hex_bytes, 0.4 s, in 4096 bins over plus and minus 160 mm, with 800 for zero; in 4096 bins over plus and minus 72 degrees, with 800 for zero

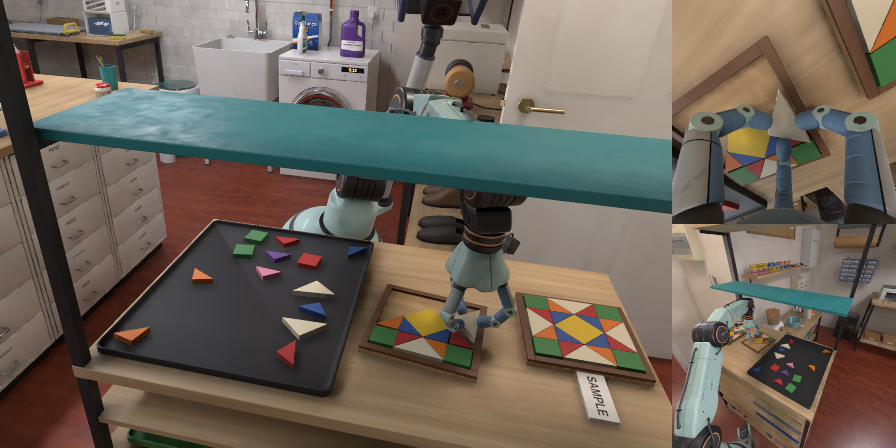R 236 513 646, 1 100 1, 18 1 -98, 28, tips 0 -23 132, 19 11 133, -19 11 133. Base. Camera 547, 2 47 88, 100 -4 0

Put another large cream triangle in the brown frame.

7EB80F8117CC814800E7B800800800800800800800800800800800800
